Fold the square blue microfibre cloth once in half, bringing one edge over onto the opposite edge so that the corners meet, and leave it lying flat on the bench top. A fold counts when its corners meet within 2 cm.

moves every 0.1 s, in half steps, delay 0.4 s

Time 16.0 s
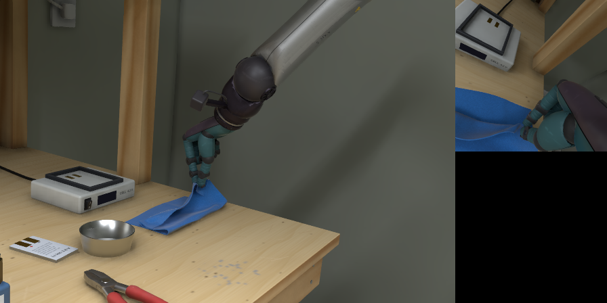C513 R495580509500600500437500577000t515537625i517551625m506545563r490543556l478542551e572463481

R501500501
hold
hold
hold
hold
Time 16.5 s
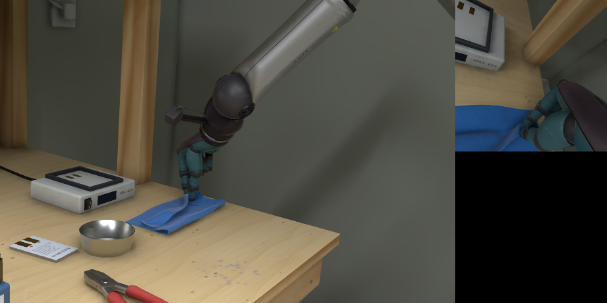C513 R493585511500600500451500587000t515537625i517551625m506545563r490543556l478542551e568468480

R501498501
R500498503
hold
R501498501
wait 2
R501496499503492503500t501512496i502489496m500500501r500500501
R503496497504484504500t501502498i500501499m500499505r500499502l500500502
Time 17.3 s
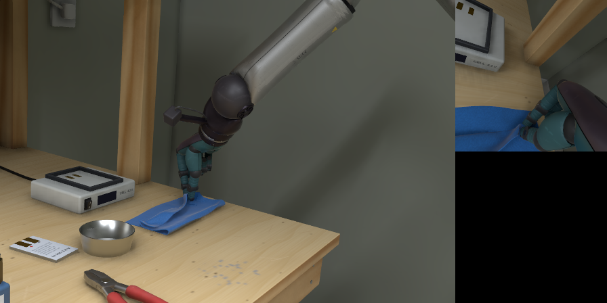C513 R492585511500600500451500587000t515537625i517551625m506545563r490543556l478542551e568468481

R503494494507476507500t501491499i499514500m500499509r500498505l501497505
R507494493510472507500t500487499i498518500m500501508r500498508l501497507
R508494491510472509500t500487500i498518500m500501504r500498507
R514496491509472508500t500493500i499508500m500500502l500500504
R515498489509472508500r500500502
R519502491509472508500
R518504489509472508500m500500501r500500501
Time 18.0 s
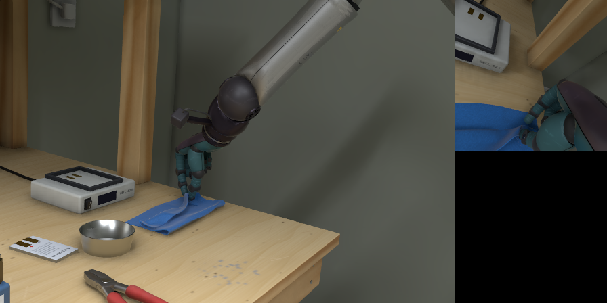C513 R492585511497600504440494580011t515528624i515565625m506545572r490541563l479539557e568466477

R514506491508472510500
R510504492m500500501
R505502494503488506500
R503500497
hold
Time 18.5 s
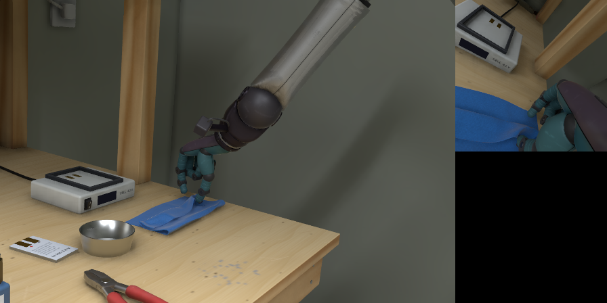C513 R495585509490599510427486567018t515524624i515569625m506544573r490540566l478539560e570464478

hold
hold
R487498499500498500500
R470498497
R459498501
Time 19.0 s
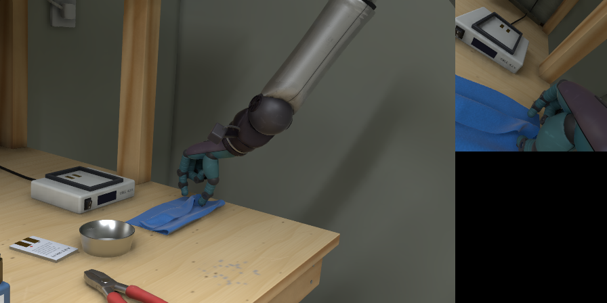C513 R495585508486598511423483562018t515524624i515569625m506544574r490540566l478539560e571464481

R452498505
R453498514
R451496515
R455496514
R461496511
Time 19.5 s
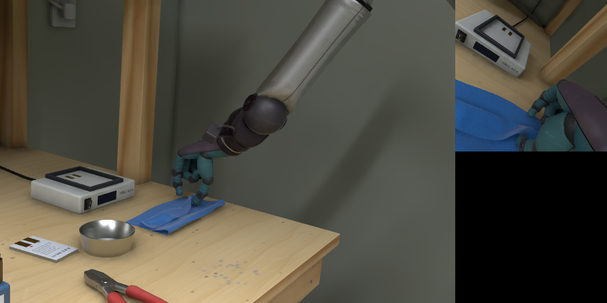C513 R491586508487599511423483561018t515524624i515569625m506544574r490540566l478539560e568466478

R472496507
hold
hold
R500498500
hold
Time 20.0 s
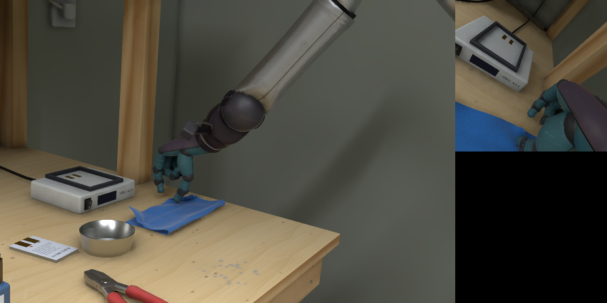C513 R482585510487599510423483561018t515524624i515569625m506544574r490540566l478539560e564470474

hold
hold
R515494492
R530490484
R547492478500502500500
R556498480
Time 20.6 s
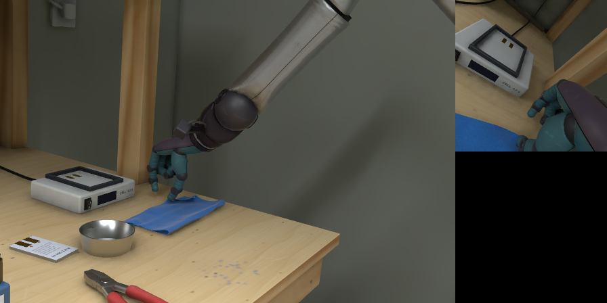C513 R480585511486599511423483561018t515524624i515569625m506544574r490540566l478539560e564471473

R550504489
R541506502
R523504516
R509502529
R496500540
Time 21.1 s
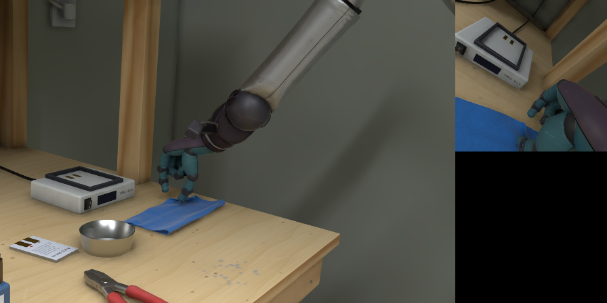C513 R487585508487598511423483562018t515524624i515569625m506544574r490540566l478539560e567466475

R491498543
R488496549
R487494550
R487496547
R489498539
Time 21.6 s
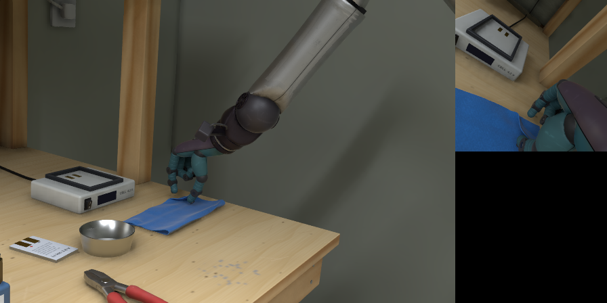C513 R489585512487599511423483562018t515524624i515569625m506544574r490540566l478539560e568467479

R493504526
R497508516
hold
hold
R502488504
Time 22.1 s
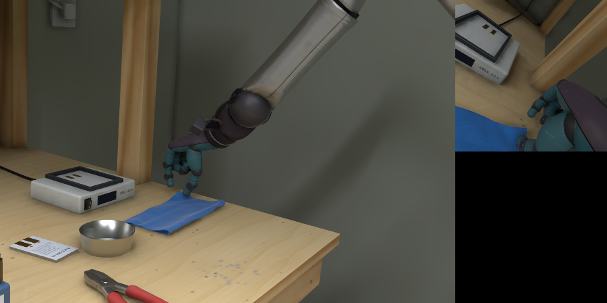C513 R486585521487599511423483562018t515524624i515569625m506544574r490540566l478539560e567469481

R503472503
R506448500499500499500
R512428492497500494500
R522416479495500493500
R531410466493498493500
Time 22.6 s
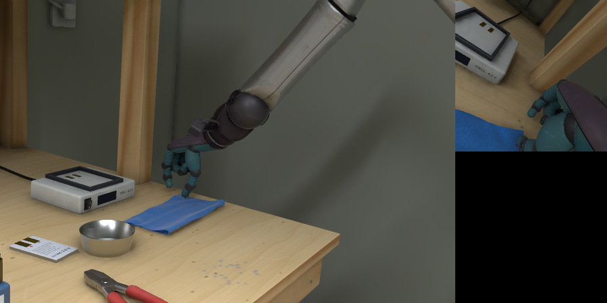C513 R486585522487599511423483562018t515524624i515569625m506544574r490540566l478539560e567470481

R543408452493500493500
R561410439491500492500
R575420425492502490500
R588434418491502489500
R589450416491500489500
